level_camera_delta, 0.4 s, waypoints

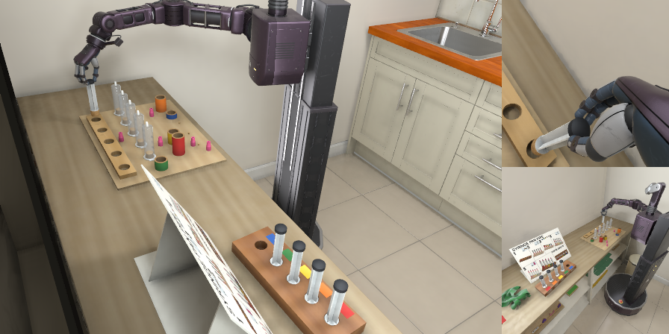R -519 591 1350, 0 100 0, -63 0 -78, 20, tips 13 22 104, 20 55 105, 5 56 105, -8 35 48, -18 35 43. Base. Camera 765, 3 56 83, 100 -6 0

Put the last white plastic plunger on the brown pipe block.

R500500501500500500485t501517495i499492497m500490496r500501499l500501499 B498505500
